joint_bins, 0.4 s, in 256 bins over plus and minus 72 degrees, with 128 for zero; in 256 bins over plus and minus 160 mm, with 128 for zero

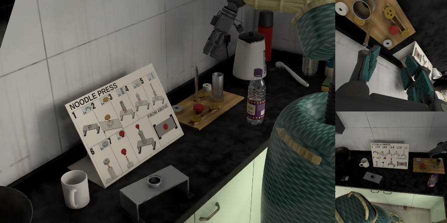R joints 126 52 64 90 -51 -71 -15, 810 -269 1072, 14 45 -88, -74 64 21, 57. Torso joints 499. Base. Camera -529 912 1770, 71 -51 -48, -60 -80 -3

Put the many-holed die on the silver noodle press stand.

121 121 129 113 122 120 96 124 128 128 128 128
